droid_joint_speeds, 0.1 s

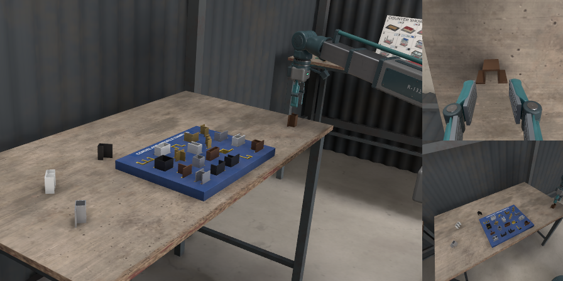R joints 18 97 97 97 0 -97 159, 667 -206 949, 0 0 -100, -5 100 0, 39. Torso joints 607. Base. Camera -9 1518 1465, 48 -80 -36, -84 -53 6

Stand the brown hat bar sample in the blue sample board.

[0.00, 0.00, 0.000, 0.000, 0.00, 0.00, 0.00, 0.59, 0.000, 0.000, 0.000, 0.00]
